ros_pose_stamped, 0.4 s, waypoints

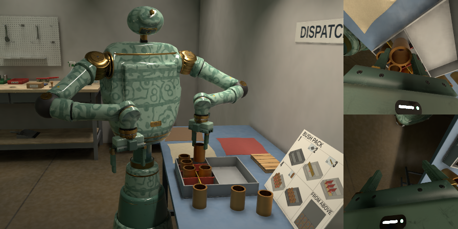R 352 -238 156, 0 0 -100, 0 100 0, 110. L 265 173 137, -1 -1 -100, 96 30 -1, 56. Base. Camera 1352 -695 634, -81 53 -24, 54 84 1
right_pose: {position: {x: 0.3522, y: -0.2385, z: 0.1556}, orientation: {x: 0.000, y: 1.000, z: 0.000, w: 0.001}}
right_gripper: {position: 0.1100}
left_pose: {position: {x: 0.2652, y: 0.1731, z: 0.1371}, orientation: {x: -0.594, y: -0.805, z: 0.005, w: 0.001}}
left_gripper: {position: 0.0558}
base: {forward: 0.0000, left: 0.0000, turn_left: 0.000}

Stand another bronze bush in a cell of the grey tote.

right_pose: {position: {x: 0.3519, y: -0.2386, z: 0.1557}, orientation: {x: 0.000, y: 1.000, z: 0.000, w: 0.001}}
left_pose: {position: {x: 0.2650, y: 0.1722, z: 0.1290}, orientation: {x: -0.593, y: -0.805, z: 0.006, w: 0.001}}
left_gripper: {position: 0.0458}
